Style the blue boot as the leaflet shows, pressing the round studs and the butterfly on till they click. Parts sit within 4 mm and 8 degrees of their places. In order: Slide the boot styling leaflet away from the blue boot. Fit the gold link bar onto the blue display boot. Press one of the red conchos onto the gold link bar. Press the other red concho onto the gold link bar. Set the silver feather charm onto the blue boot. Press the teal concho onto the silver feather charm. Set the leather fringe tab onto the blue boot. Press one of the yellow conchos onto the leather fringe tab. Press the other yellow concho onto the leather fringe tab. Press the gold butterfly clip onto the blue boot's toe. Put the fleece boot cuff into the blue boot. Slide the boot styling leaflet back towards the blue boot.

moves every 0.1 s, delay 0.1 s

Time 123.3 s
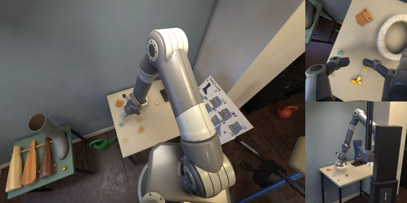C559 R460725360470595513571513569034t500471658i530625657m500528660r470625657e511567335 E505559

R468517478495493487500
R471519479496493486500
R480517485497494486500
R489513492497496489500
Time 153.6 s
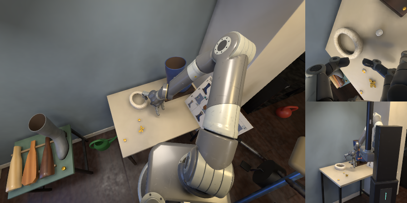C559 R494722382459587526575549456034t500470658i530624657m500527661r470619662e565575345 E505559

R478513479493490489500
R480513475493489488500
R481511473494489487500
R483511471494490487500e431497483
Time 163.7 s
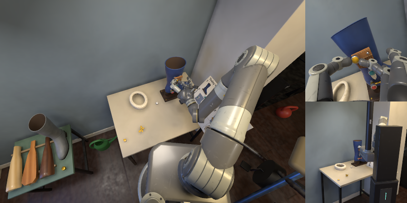C559 R544681400463500593580550532016t500477659i530595676m500517661r470594676e591584338 E505559

R498500506
R497500508
R495500511
R495500512
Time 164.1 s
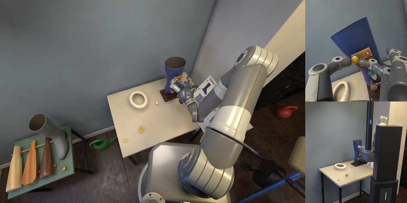C559 R544681401463500593580550532017t500477658i530595676m500517660r470594676e591584339 E505559

R495500511
hold
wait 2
R496500507
R498500504
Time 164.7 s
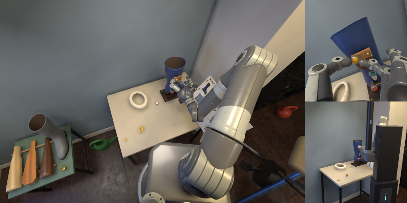C559 R543681402463500593580550532017t500477657i530595676m500518659r470594676e590584340 E505559

R499500500
R500500497
R501500497
hold
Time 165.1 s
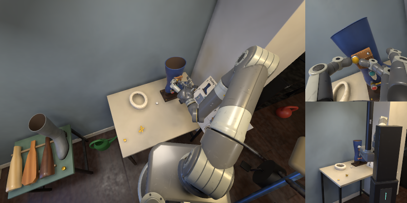C559 R544681400463500593580550532017t500478658i530595676m500517660r470594676e592584338 E505559

hold
Rt500508496m500488494
Rt500503499m500496498
Rt500499500m500501500
Rt500497500m500502500
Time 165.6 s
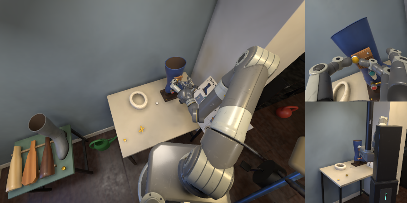C559 R544681400463500593580550532016t500478659i530595676m500517661r470594676e592584338 E505559

Rt500496500m500504500
Rt500495500i500510495m500507500r500510495
Rt500497499i500517491r500517491
Ri500517490r500517490
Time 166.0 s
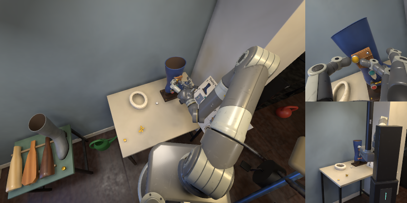C559 R544681400463500593580550532024t500474659i530597675m500521661r470597675e592584338 E505559

Ri500515489m500501499r500515490
Ri500513490r500512491
Ri500510492r500509493
Ri500506495r500507495
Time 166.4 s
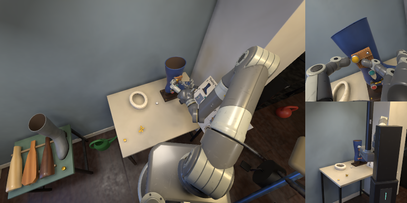C559 R544681400463500593580550532028t500473658i530618662m500524660r470617663e592584338 E505559

hold
Rt500501500r500502498
Ri500501499
Rr500501499
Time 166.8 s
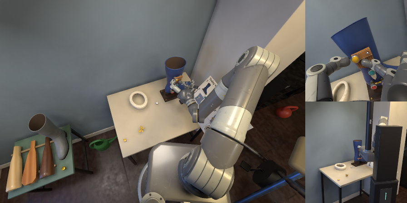C559 R544681400463500593580550532028t500473658i530624657m500524660r470624657e592584338 E505559

R501500496r500505496
R503500491499500500500r500505496e500498499
R505500484497500500500r500502498e500494497
R504502479495499500500t500497500m500503500e501491495
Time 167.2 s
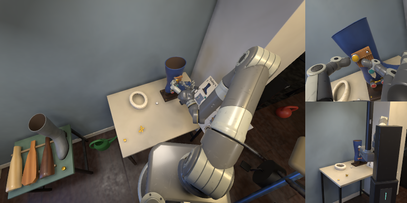C559 R545681398463501593580551531028t500473658i530624657m500524660r470625657e592584338 E505559

R498510474490498500500r500501499e494487498
R488518474485496500500
R475525479483496498500
R466530484483496497500
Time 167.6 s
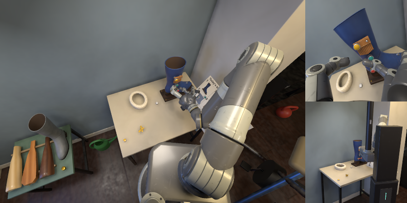C559 R543685387460514591579555526033t500471658i530625657m500527660r470623659e589579337 E505559

R462530487485495496500e461495516
R460528488485495494500e455494515
R458524487485495493500e453488510
R456521485484495493500e450484505
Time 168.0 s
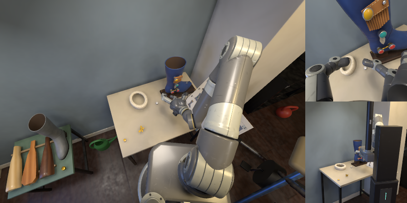C559 R527699380456537582581555519034t500471658i530625657m500527660r470623658e573578343 E505559

R456519482484495492500e446481501
R456516481484495491500e444478496
R457515480484495490500e444477491
R458515480484496490500e445479487
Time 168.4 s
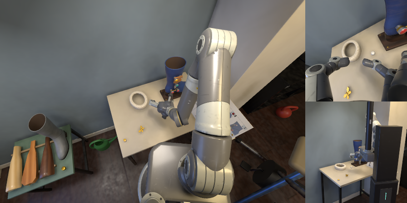C559 R508708372456560567586549513034t500471658i530625657m500527660r470623658e551571345 E505559

R458516479485496490500e446482485
R458516477485496489500
R459516473485498489500
R460515471486499490500
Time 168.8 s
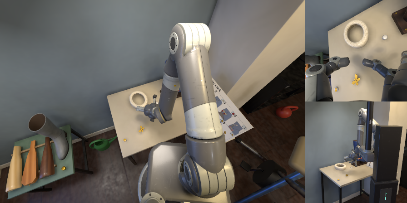C559 R489716362463579548592538508034t500470658i530625657m500527660r470624658e527564339 E505559

R463515467487499491500
R465515465488500491500e448499474
R467514463488501492500e447501470
R469513461489502492500e450502467
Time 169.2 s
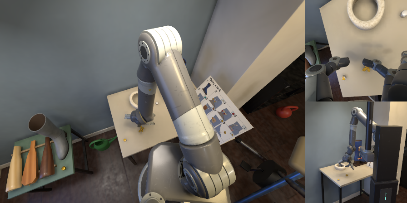C559 R473724347475592531597526503034t500470658i530625657m500527660r470624658e505562329 E505559

R471514460489502492500e451505463
R473515460489503492500e451507458
R475516462489505491500
R478516467488506491500
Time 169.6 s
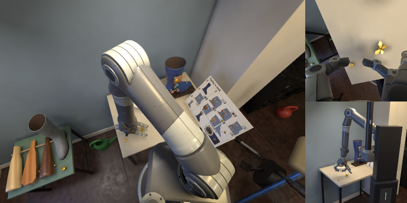C559 R459731327489598513599512494034t500470658i530625657m500527660r470624658e478566308 E505559

R485513478489506492500
R493510489492505494500
R498506496
R500502500499500499500
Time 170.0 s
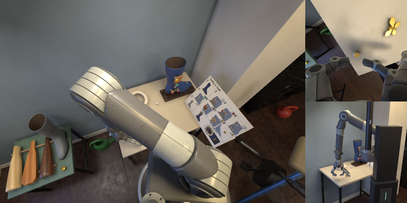C559 R453736318499600501599501485034t500470658i530625657m500527660r470624658e469571298 E505559

hold
hold
hold
hold
hold
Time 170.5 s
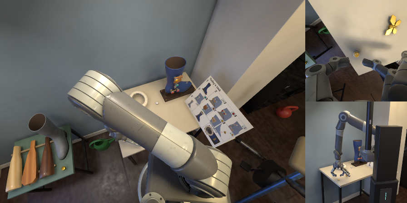C559 R453737318500600500599500485034t500470658i530625657m500527660r470624658e468572298 E505559

R502500500
hold
hold
hold
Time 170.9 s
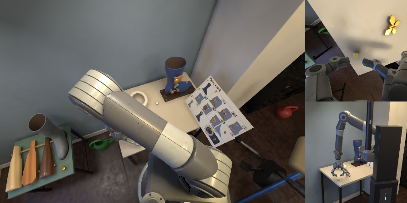C559 R453737318500600500599500485034t500470658i530625657m500527660r470624658e468572298 E505559

R501505499
R502511498
R502516498
R502518497
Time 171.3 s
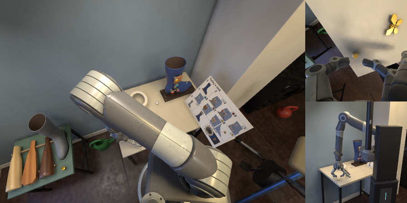C559 R454740318500600500599500485034t500470658i530625657m500527660r470624658e468574299 E505559

R501515499
R501512500
R500509500
R500507499
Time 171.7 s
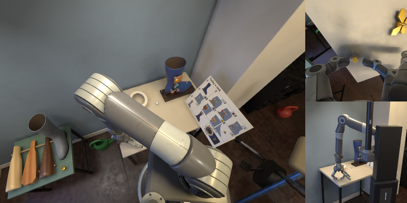C559 R455747317500600500599500485034t500470658i530625657m500527660r470624658e466581303 E505559

hold
hold
hold
Rt500507500m500495500r500501499
hold
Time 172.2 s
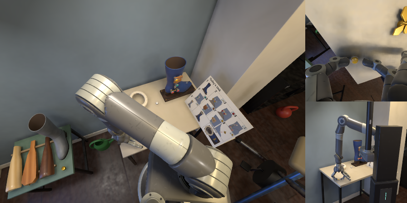C559 R454748317500600500599500485034t500470658i530625657m500527660r470624658e466581303 E505559

Rm500495500
Rt500503500m500495500
Rt500502500m500495500
Rt500502500m500495500
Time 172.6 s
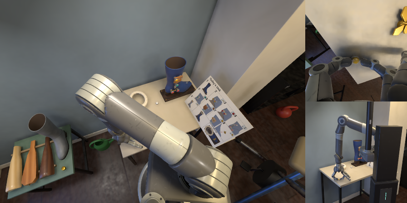C559 R454748317500600500599500485020t500477658i530625657m500520660r470623659e466581303 E505559

Rt500503500m500495500
Rt500499500m500499500
R500501500t500503498i500497502m500495497r500501499
Rt500506496i500493506m500489494r500497503
Ri500492506r500494505
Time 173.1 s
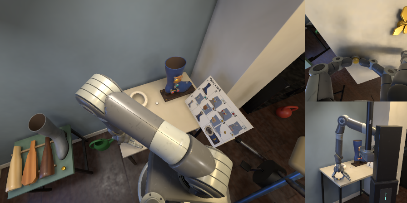C559 R454748317500600500599500485017t500478658i530622658m500518660r470622660e466581303 E505559

Rt500508496i500492506m500487494r500493506
Ri500492506r500493505
Ri500492505m500486493r500494505
Rt500509495i500492505m500485492r500496503
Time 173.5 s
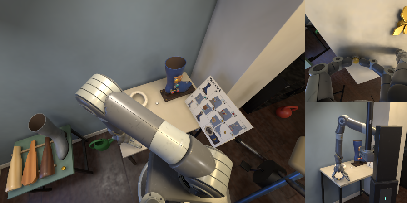C559 R454748317500600500599500485017t500478658i530613666m500518660r470612667e466581303 E505559

Ri500492505r500498501
hold
R500498500i500493504r500497502
R500494500i500492505r500494504
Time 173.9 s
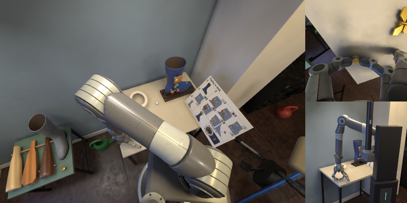C559 R455748317501600500599499485017t500478658i530607669m500518660r470610669e466581303 E505559

R500488501500500502500i500492504
R501479502500501503500i500493504r500497502
R506473507501501504500i500494503
R511470514502501507500
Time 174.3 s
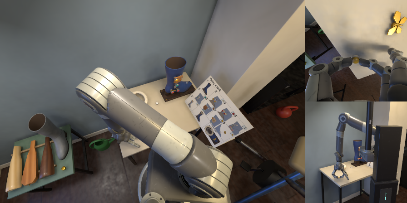C559 R455741318498600500599502484017t500478658i530597675m500518660r470605672e469576304 E505559

R515470519503502508500
R519474525503503508500
R521480527503502507500
R522483530504502507500
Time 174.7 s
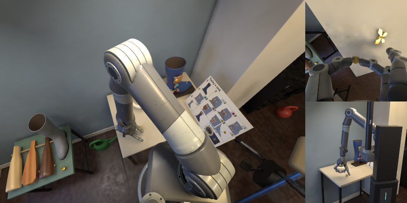C559 R462728328486599506597515482017t500478658i530595676m500518660r470605672e488564317 E505559

R523484531504503507500
R525485532505503507500
R526485532506503507500
R526484532507503508500
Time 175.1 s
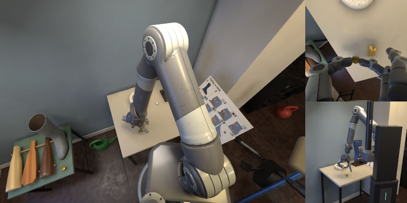C559 R473720343476596515594527479017t500478658i530595676m500518660r470605672e518559333 E505559

R527483532508504508500
R528483531508505508500
R529483529509504508500
R531485528511504509500
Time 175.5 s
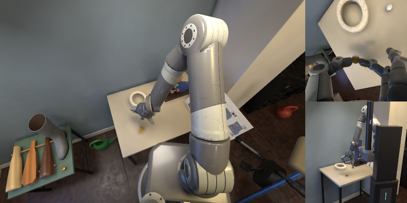C559 R484713356467591527589539478017t500478658i530595676m500518660r470605672e538558337 E505559

R534486527512505509500
R537489524513506510500
R539492521513506510500
R543494520514506510500
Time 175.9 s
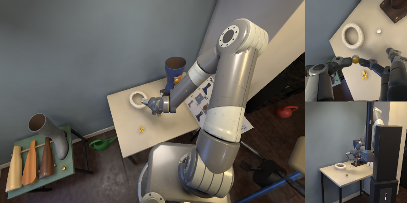C559 R501707369458577548580556480017t500478658i530595676m500518660r470605672e574565336 E505559

R546496517515506510500
R548495514515506510500e570535477
R549493513515506510500e563532470
R548490511515506509500
